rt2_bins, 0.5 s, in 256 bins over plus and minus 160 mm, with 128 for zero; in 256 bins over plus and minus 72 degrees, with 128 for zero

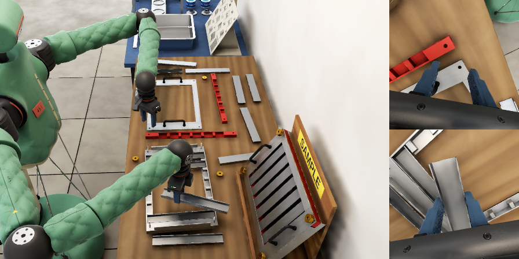R 712 -358 83, -1 0 -100, 29 96 0, 35. L 566 68 63, 0 0 -100, -77 64 0, 48. Base. Camera 746 -1233 1154, 1 75 -66, 100 0 2

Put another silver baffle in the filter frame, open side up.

0 84 128 101 129 131 164 192 100 216 128 128 128 166 143 128 128 128
